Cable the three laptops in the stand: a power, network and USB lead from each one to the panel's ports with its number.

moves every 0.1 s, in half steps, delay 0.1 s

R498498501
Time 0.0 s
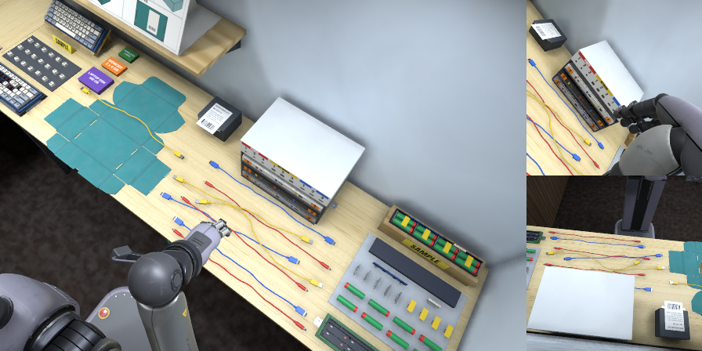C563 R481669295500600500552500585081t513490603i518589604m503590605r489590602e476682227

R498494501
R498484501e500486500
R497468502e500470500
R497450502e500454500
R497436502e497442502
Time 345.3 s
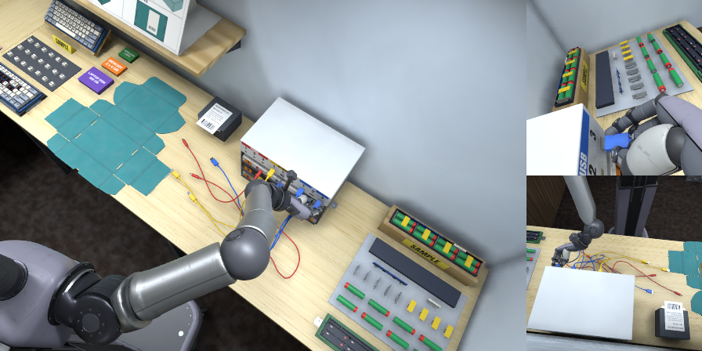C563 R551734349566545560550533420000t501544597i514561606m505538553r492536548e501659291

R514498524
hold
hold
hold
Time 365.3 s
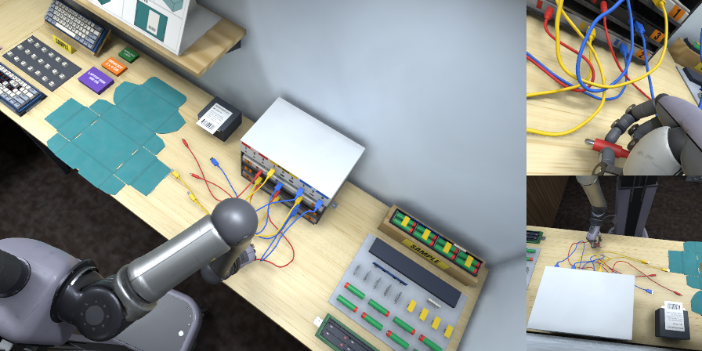C563 R498776321490597523592500539001t514528591i517546593m506538553r491536547e495662306

R448494524508520502500
R420492541511532504500
R408488554514538503500
R416486566514542503500
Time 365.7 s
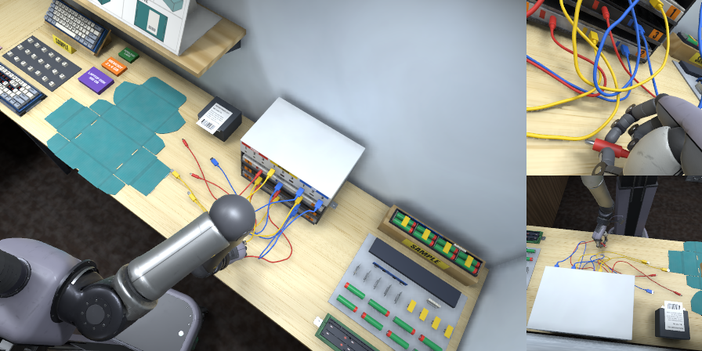C563 R492775324491596528595500530001t514528591i517546593m506538553r491536547e494664309

R431482572515544502500
R450478578515546502500
R465474581515546502500
R480464582516546500500t501508496i500491494
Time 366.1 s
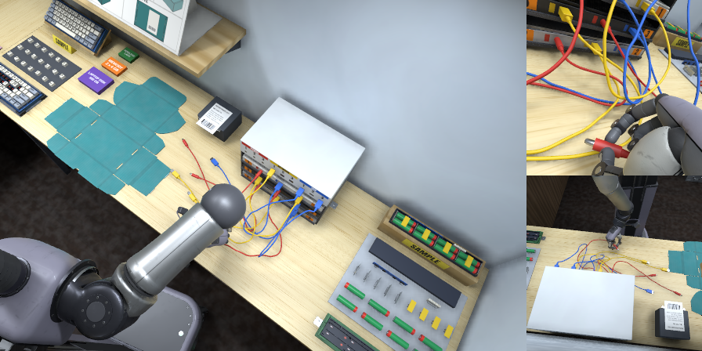C563 R480772336499593537600499506001t514528591i517546593m506538553r491536547e489667316

R493452579516546500500t501509496
R513434571515546497500i501490494
R530418562516544495500t501508497i502492496
R543410554517542494500i501492495
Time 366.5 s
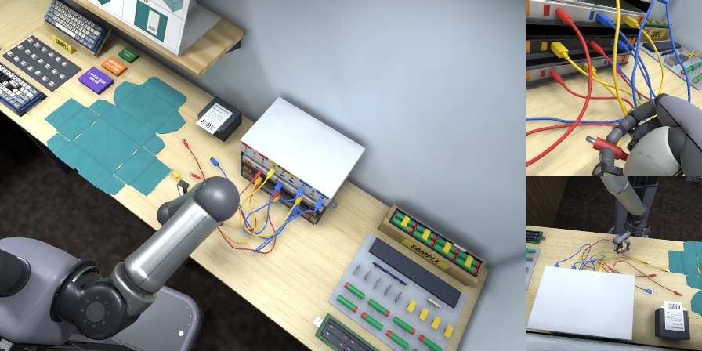C563 R480764351512588545597500475001t514528591i517546593m506538553r491536547e486665318

R550406550518540492500
R557410550516536493500
R563416551510532490500
R571428553504526489500
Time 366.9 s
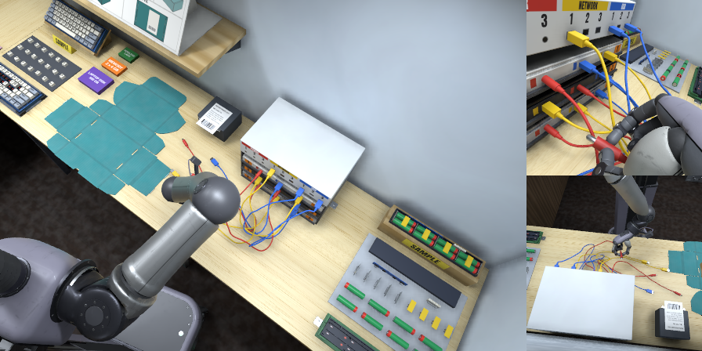C563 R488750359524584549590499456001t514528591i515546593m506538553r491536547e486657315

R576440553496520486500
R572452547493514487500
R561462538493510487500
R539476524
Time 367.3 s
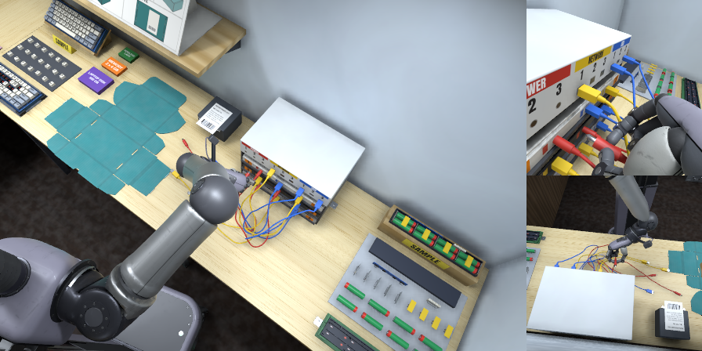C563 R501739368536582545583494445001t514528591i515546593m506538553r491536547e486654313

hold
hold
R497498501500502500500
hold
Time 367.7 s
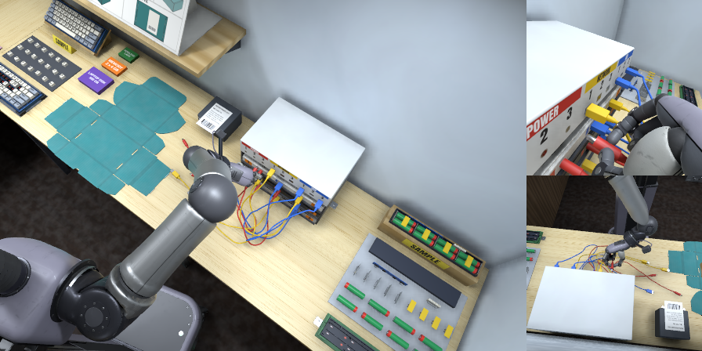C563 R506737371540581543582490443001t514528591i515546593m506538553r491536547e485654314

hold
hold
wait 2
R502500501494500503500
R506504506489500508500
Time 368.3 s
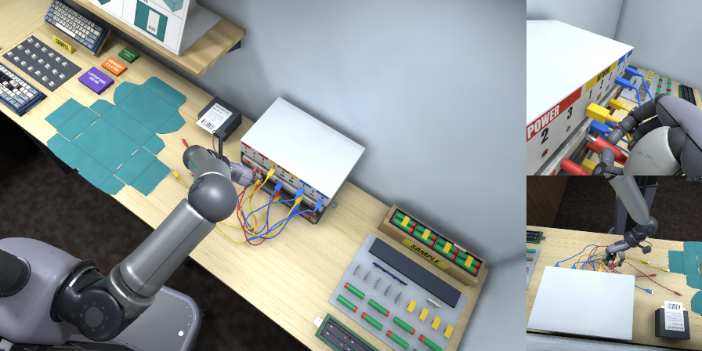C563 R506737371540581542581490442001t514528591i515546593m506538553r491536547e485654314

R510504508485502510500
R509504509488502509500
R509502509490502506500
R507502508494500503500
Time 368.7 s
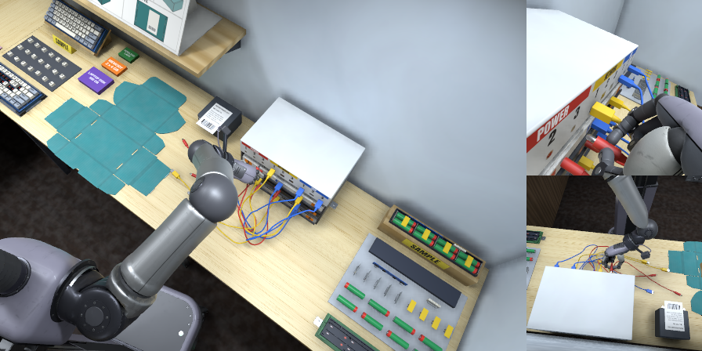C563 R508738372536586536581490442001t514528591i515546593m506538553r491536547e485655315

R507500508
R506500510
hold
R500498504
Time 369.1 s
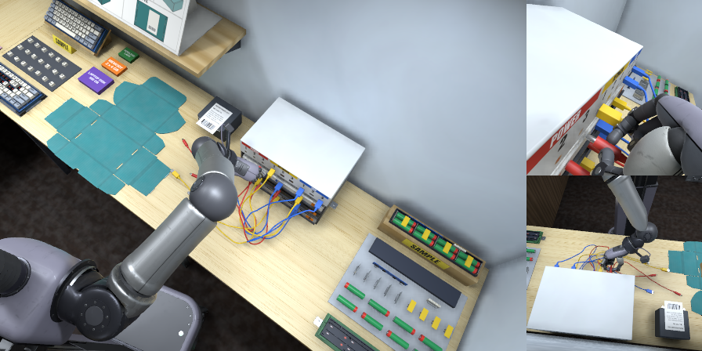C563 R509738374535587534581489443001t514528591i515546593m506538553r491536547e485656316

hold
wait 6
R498496499t502511494i502491494
R500494500
R501494503i502490494
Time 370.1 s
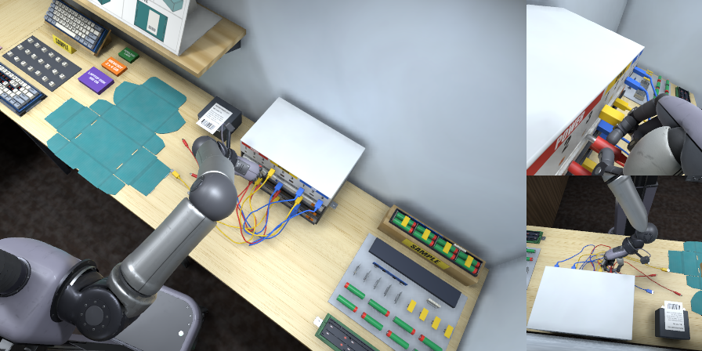C563 R509738374535587534581489443001t514528591i515546593m506538553r491536547e485656316

R503496504
R502498505
R502498505
R500498504
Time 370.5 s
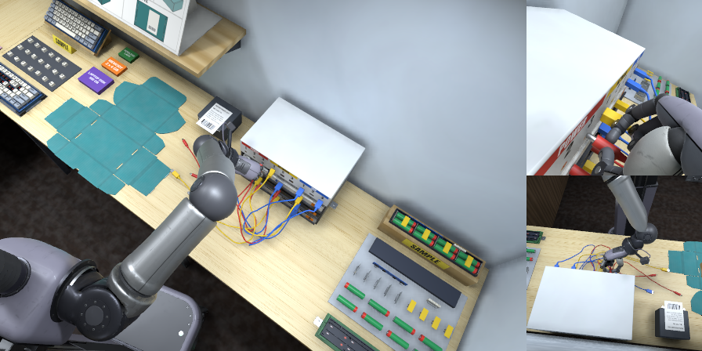C563 R510738375535587534581489443001t515528591i517546593m506538553r491536547e485657316

R500498504
hold
Rt502513493i501488492
R499498502t503515492i501486491
